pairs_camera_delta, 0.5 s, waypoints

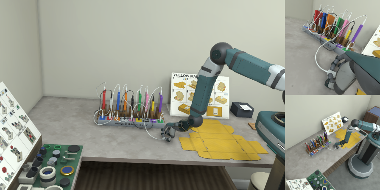R 124 248 1344, -46 85 26, -31 -43 85, 4, tips 19 31 108, 22 57 109, 6 44 64. Base. Camera 707, 10 -93 -37

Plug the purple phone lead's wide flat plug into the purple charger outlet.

position x=+2 y=+3 z=+1 rotation rx=+7.9 ry=-8.8 rz=-17.2 grip=-4 thumb thumb_x=-2 thumb_y=+5 thumb_z=-4 index index_x=-1 index_y=-10 index_z=-6 middle middle_x=+0 middle_y=+1 middle_z=-2 | base forward=+0 left=+0 turn_left=+0.0
